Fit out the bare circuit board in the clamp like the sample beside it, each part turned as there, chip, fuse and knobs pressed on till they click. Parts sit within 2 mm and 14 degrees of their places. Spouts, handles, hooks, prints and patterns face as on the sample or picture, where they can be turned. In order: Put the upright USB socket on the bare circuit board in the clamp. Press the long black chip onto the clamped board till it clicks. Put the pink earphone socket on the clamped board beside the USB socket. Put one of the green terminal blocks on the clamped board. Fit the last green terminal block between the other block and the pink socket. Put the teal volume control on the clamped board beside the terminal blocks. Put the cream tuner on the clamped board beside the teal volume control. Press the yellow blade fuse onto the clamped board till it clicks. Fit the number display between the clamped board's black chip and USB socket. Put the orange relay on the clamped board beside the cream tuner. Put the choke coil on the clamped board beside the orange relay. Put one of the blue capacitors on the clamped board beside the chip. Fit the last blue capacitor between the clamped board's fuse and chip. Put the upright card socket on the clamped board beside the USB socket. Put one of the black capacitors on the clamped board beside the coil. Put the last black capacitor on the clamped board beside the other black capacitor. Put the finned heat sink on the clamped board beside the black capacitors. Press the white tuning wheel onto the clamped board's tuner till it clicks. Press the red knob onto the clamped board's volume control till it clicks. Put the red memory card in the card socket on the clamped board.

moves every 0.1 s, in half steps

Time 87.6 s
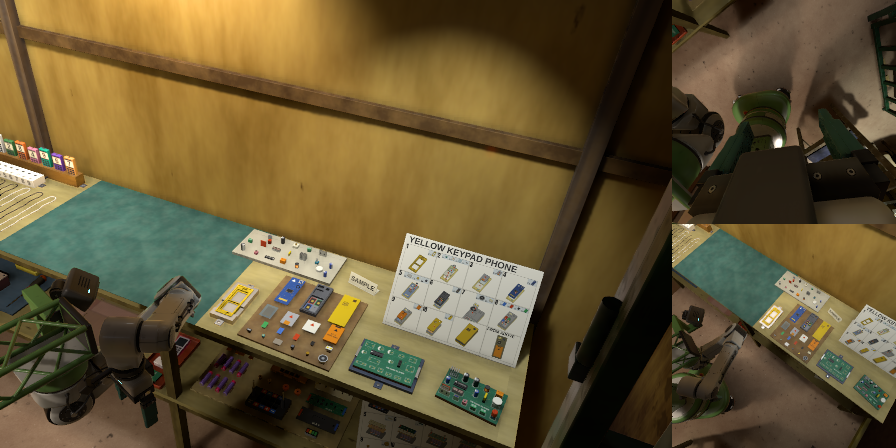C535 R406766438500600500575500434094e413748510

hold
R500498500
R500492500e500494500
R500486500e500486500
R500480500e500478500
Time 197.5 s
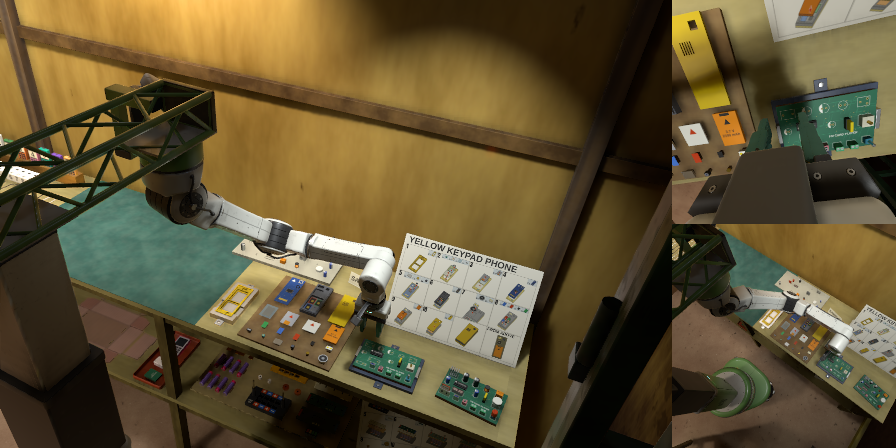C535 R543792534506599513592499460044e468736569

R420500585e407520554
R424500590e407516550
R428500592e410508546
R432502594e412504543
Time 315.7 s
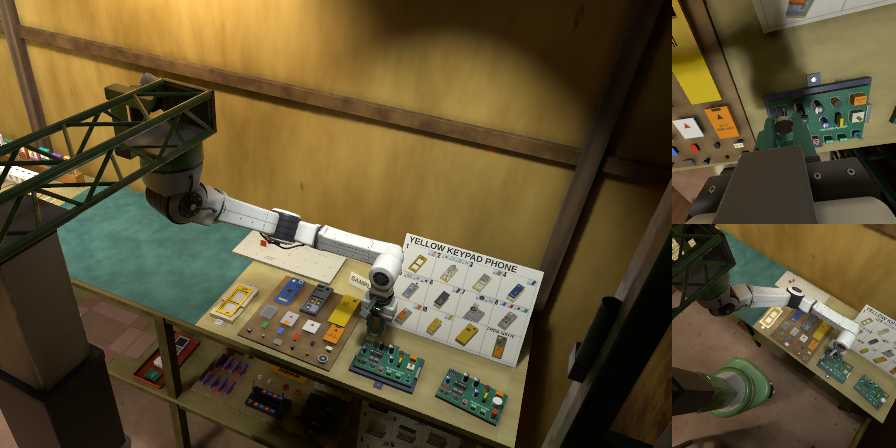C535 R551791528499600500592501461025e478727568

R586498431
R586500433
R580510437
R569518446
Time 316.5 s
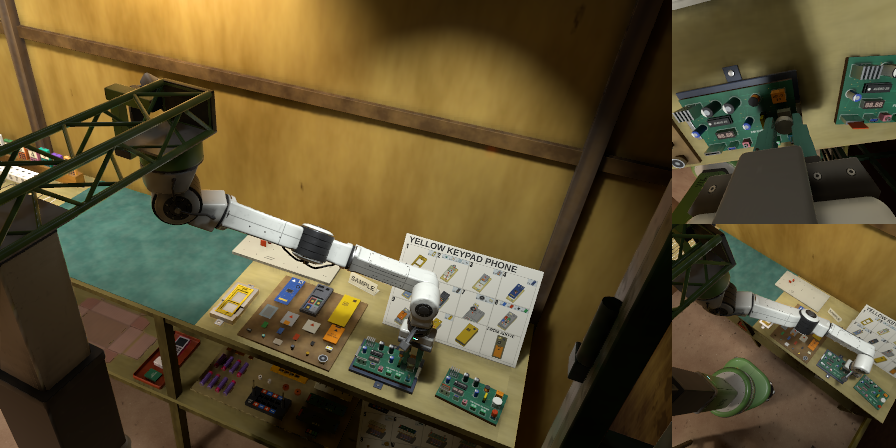C535 R574798509500600500592500461025e499717535

hold
hold
hold
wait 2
R500500502
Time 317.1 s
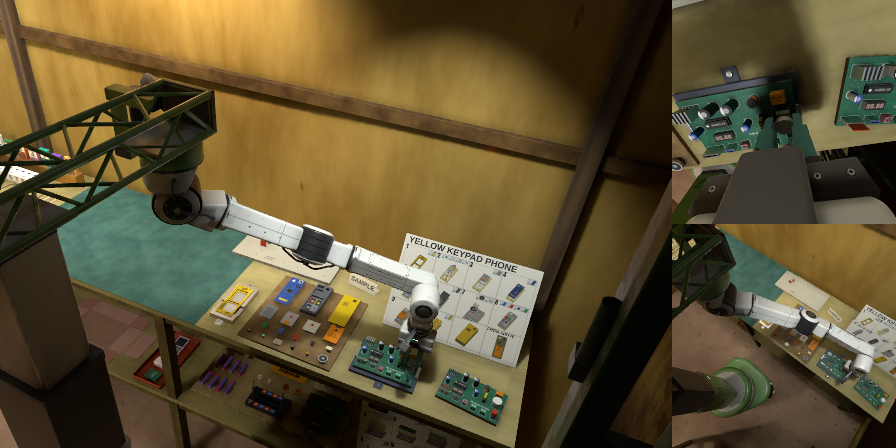C535 R574799509500600500592500461025e499717535

hold
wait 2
R500502500
R500506500
R500508500
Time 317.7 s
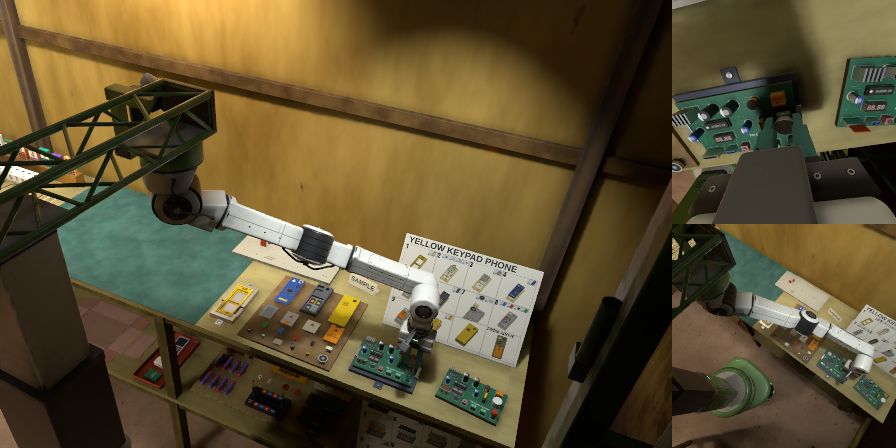C535 R574799509500600500592500461025e499717534

R498510500
hold
hold
hold
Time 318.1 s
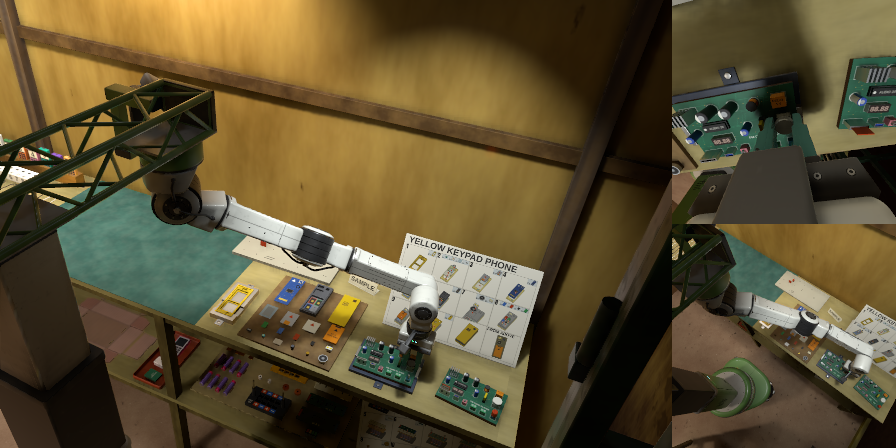C535 R574801509500600500592500461025e499717534

R500500500
hold
R500502500
R500506500
R500510500
R500516500
R500520500
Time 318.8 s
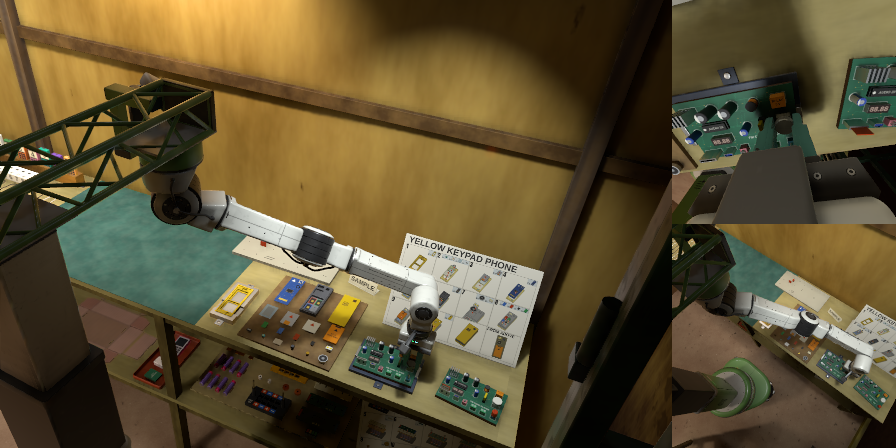C535 R574801509500600500592500461025e499717533

R498524502
R498526502
hold
hold
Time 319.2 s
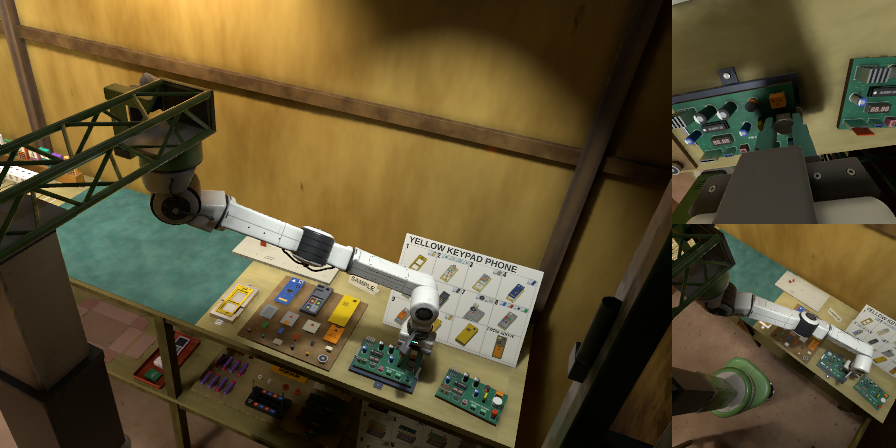C535 R574801509499600500592500461025e499716532

R498512502
R498504502
R498500502
hold
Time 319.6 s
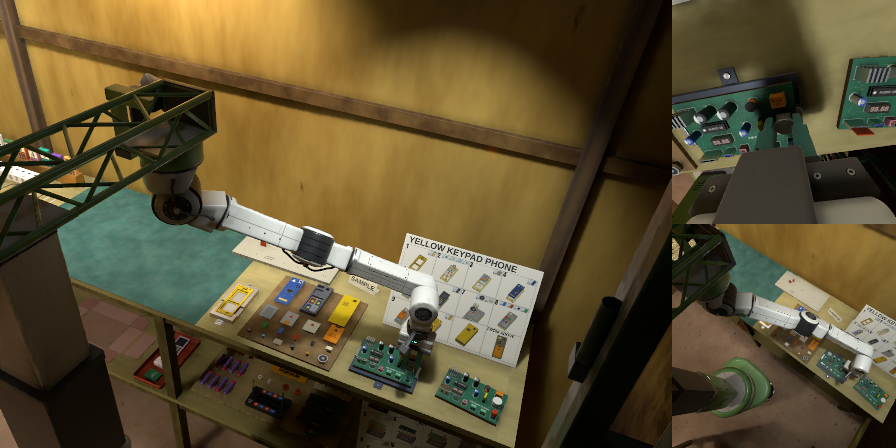C535 R574801509500600500592500461025e499717534

R500500500
hold
hold
R500500500500500500510
R500500500500500500504
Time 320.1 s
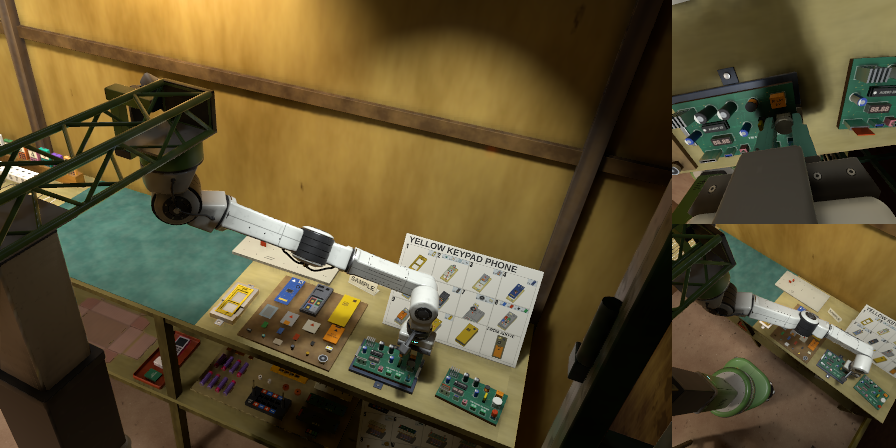C535 R574801509500600500592500461025e499717533

hold
hold
hold
hold
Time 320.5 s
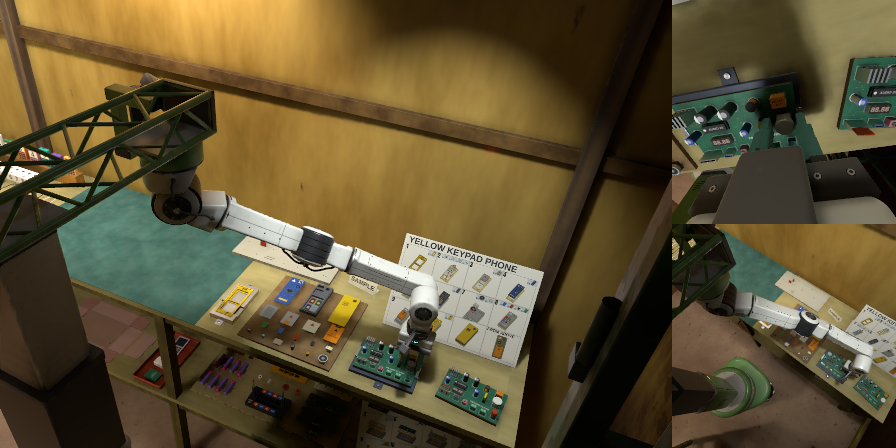C535 R574801509500600500592500461029e499717533

hold
hold
hold
R498480502
R491462509e494498544
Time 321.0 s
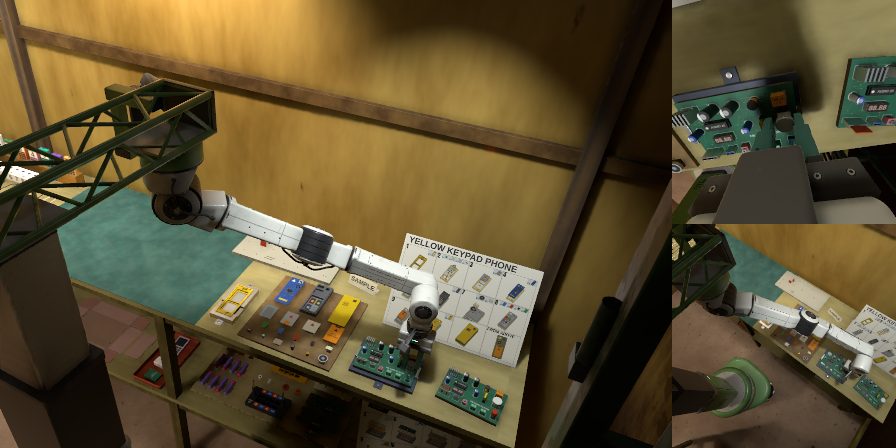C535 R574800509500600500592500461029e499717535

R467458529502500498500e476508586
R438466549e454524612
R416482561502500500500e434536615
R412492567e425538602
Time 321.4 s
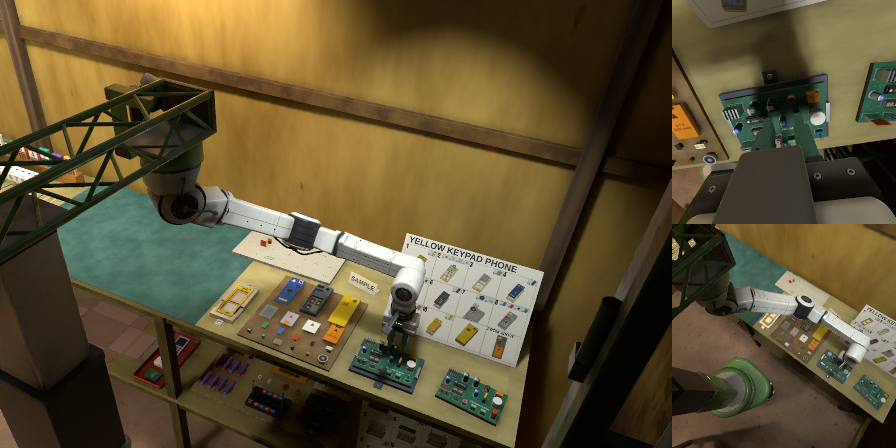C535 R561793520501600502592500461029e490721555

R410500568502500500500e420536591
R410500570e417532583
R411502573502500500500e415528577
R413502575e414522569
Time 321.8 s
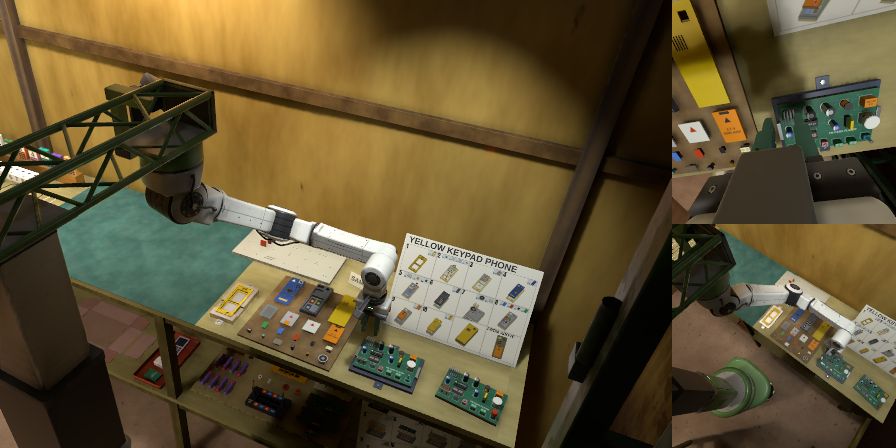C535 R543793535502600503592499461029e473728574

R417500579502500502500
R423500584502500500500
R428500590504500500500
R432500594e415496551
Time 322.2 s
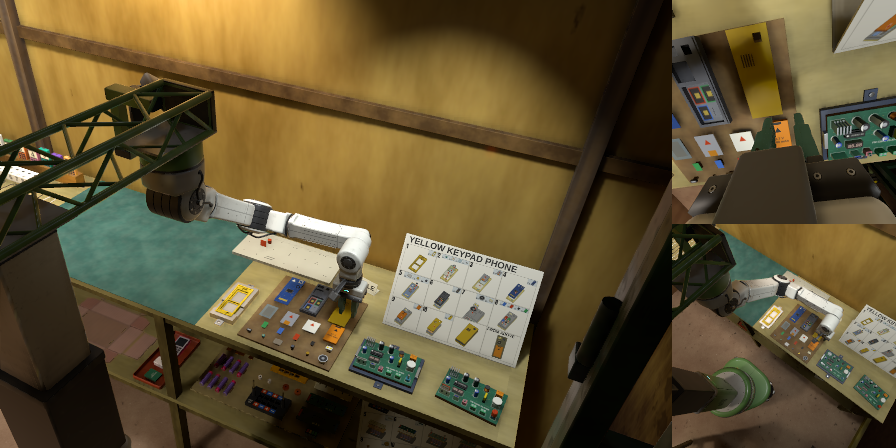C535 R527793553502600505592500461029e453731586

R436500593502500500500e418490547
R438500595502500500500e416490541
R438500595502500500500e417490533
R436498595502500500500e417486529
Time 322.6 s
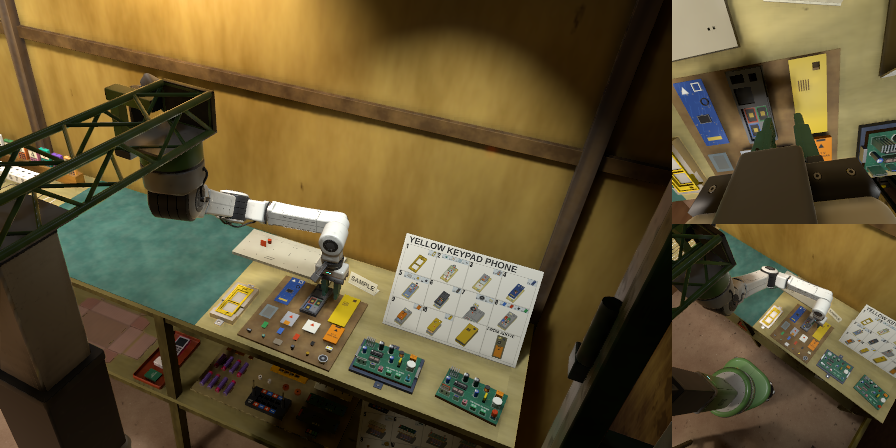C535 R514793573503600506592500461029e436729595

R436498593502500500500e420484525
R438500593502500500500e422482521
R438500593502500500500e424482518
R436498595504500500500e427480514
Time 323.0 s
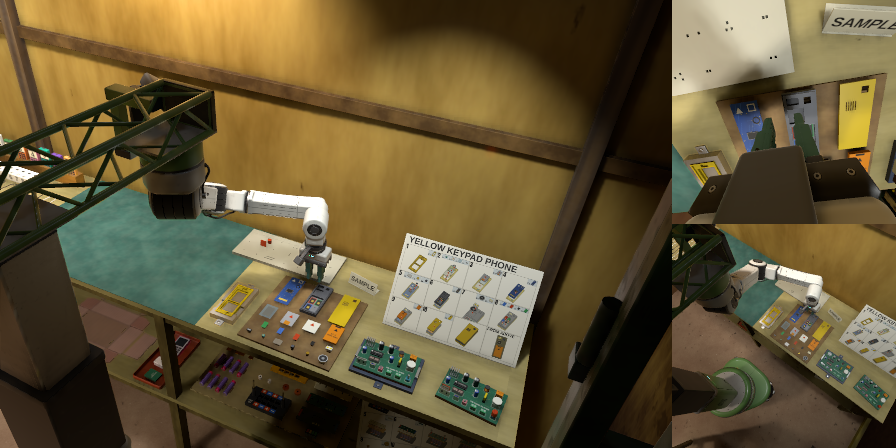C535 R500793592503600507592500461029e419726599

R436500593e429482510
R438500593502500498500e433480506
R438500595502500498500
R436498593
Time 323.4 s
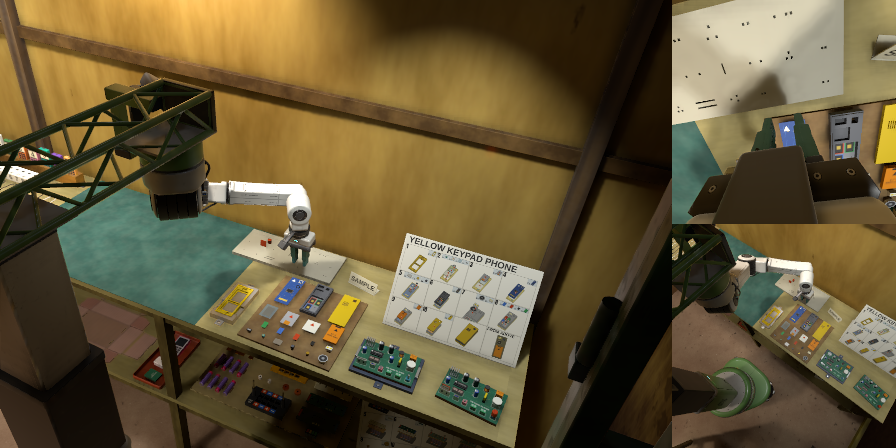C535 R487793612504600509592500461029e404722601

R436498593502500500500
R438498595e456480502
R438500593504500498500e462480503
R438500593e466482499
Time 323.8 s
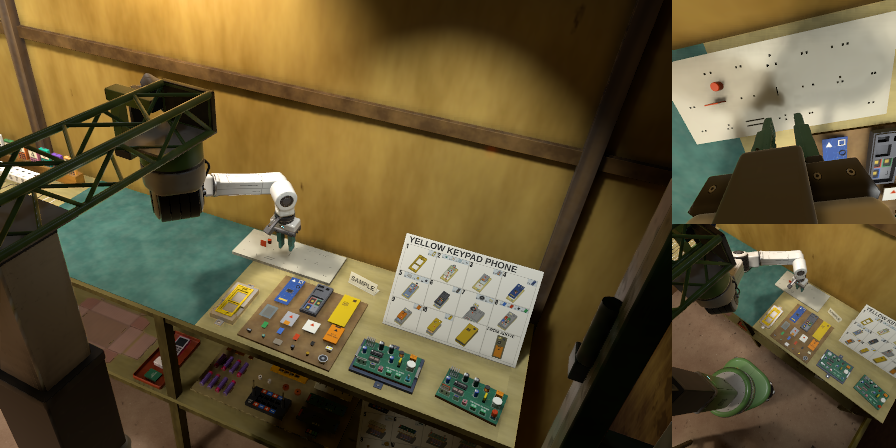C535 R474793632505599511592500460029e395718601

R436500593e472486498
R438500593502500500500e480488500
R442510585e488494499
R449520574504500498500e496500500
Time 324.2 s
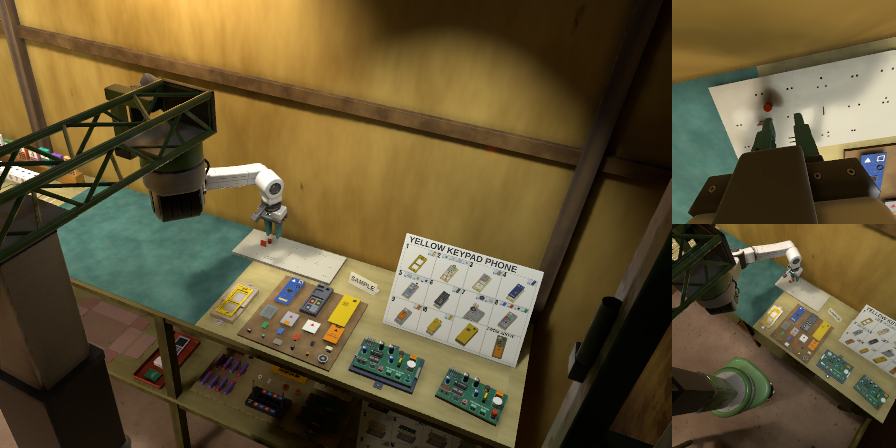C535 R461794651505599512592500460029e391716601

R468532547
R484536525
R495526508
R498514502
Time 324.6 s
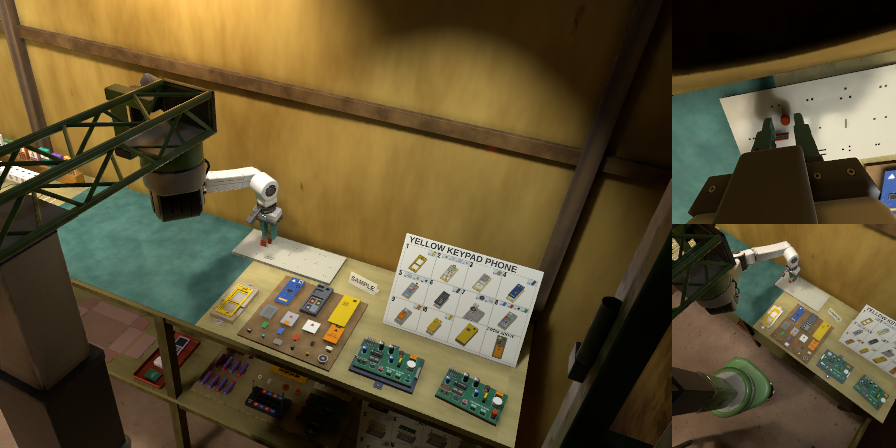C535 R458800656506599513592500460029e392718600

R500506498
hold
hold
hold
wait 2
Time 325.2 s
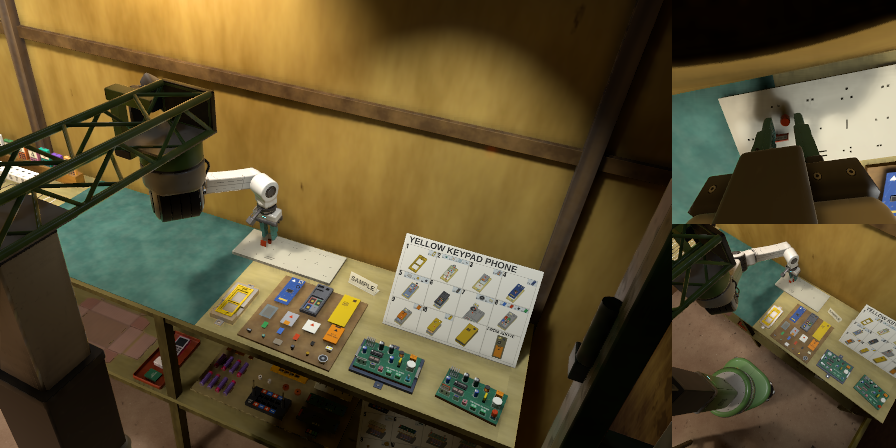C535 R458801656506599513592500460029e392718600

R500518500
R500534500
R502530500
R500514500
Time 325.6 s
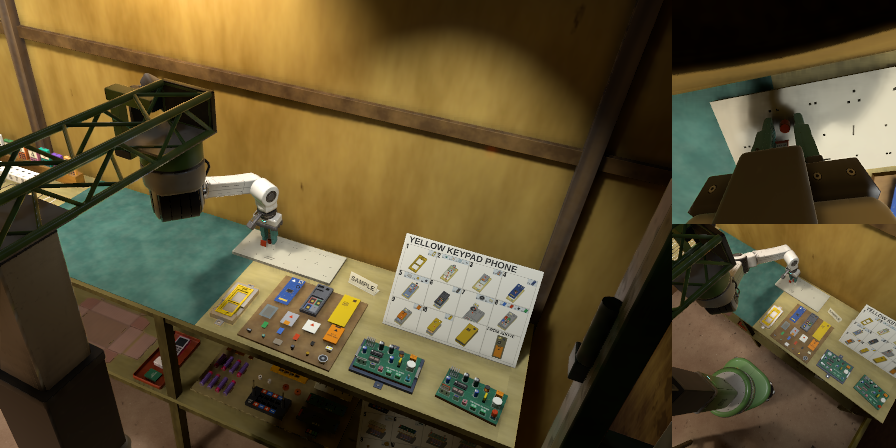C535 R458806656506599513592500460029e394721599

hold
hold
R500500500500498500471
hold
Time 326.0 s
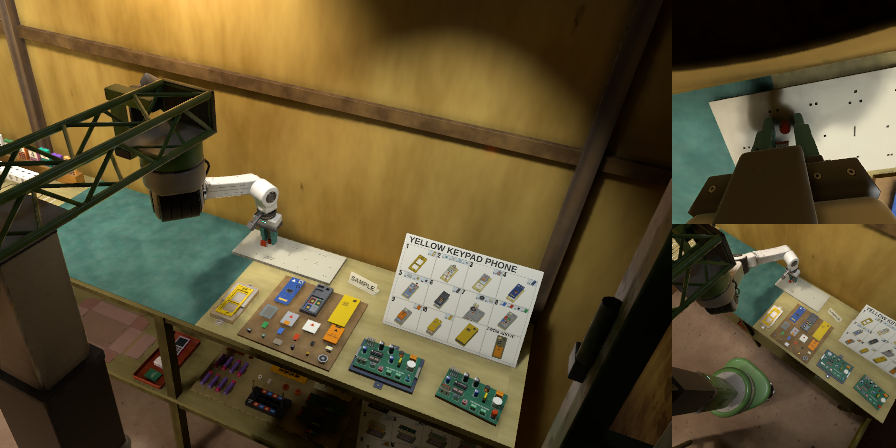C535 R458806656506599513592500461029e394721599

R500500500500500500500
R500498500
hold
hold
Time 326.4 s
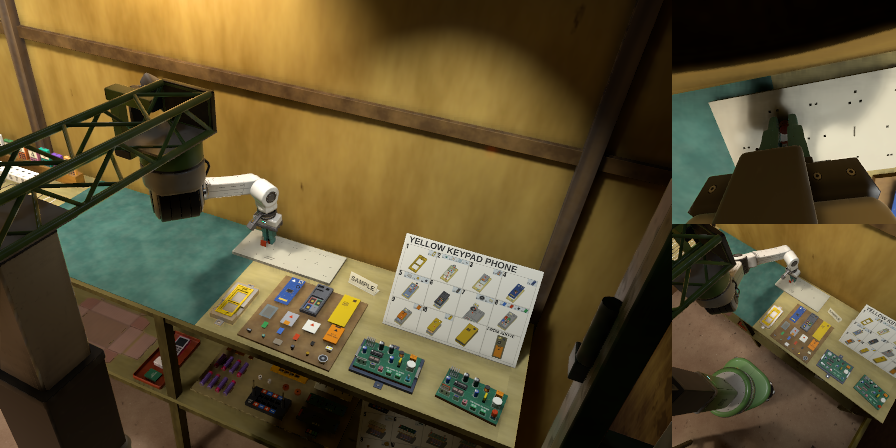C535 R458806656506599513592500461013e394721599

hold
hold
R500478498
R505454494
R518434473e479468510
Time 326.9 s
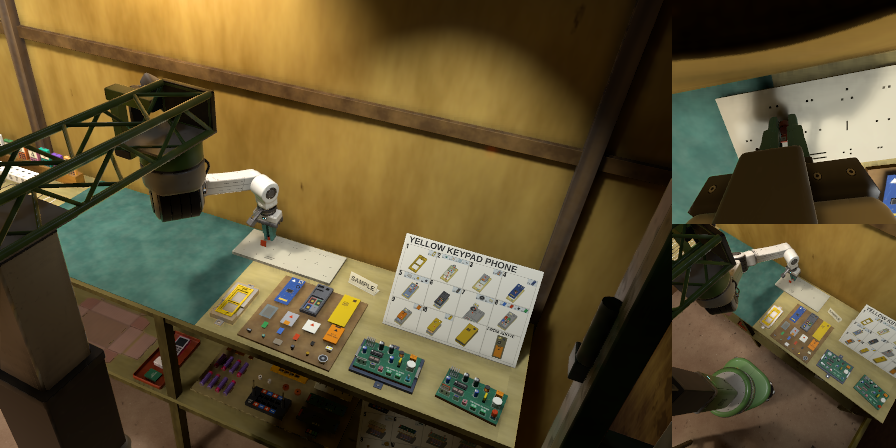C535 R459800655506599513592500461013e392719599

R537432447
R551452424
R560478411
R567494403e520510502
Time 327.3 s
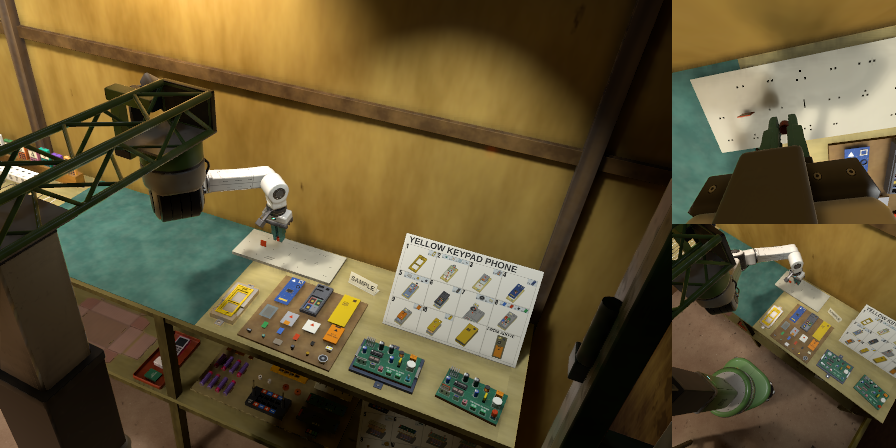C535 R468792641506599513592500461013e391717600

R567496401e528510504
R565498401e536512503
R565498401e542516502
R567498401
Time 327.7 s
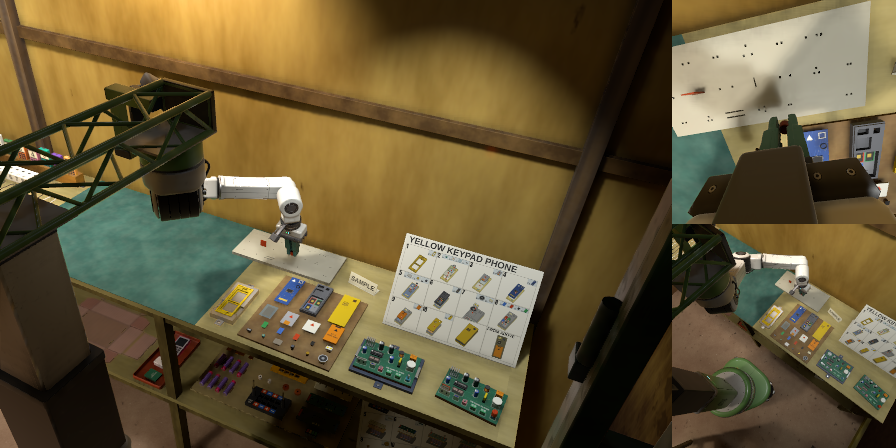C535 R483791618506599513592500461013e398719601

R567498403
R567496403
R567498401e568518498
R567498403e575516496
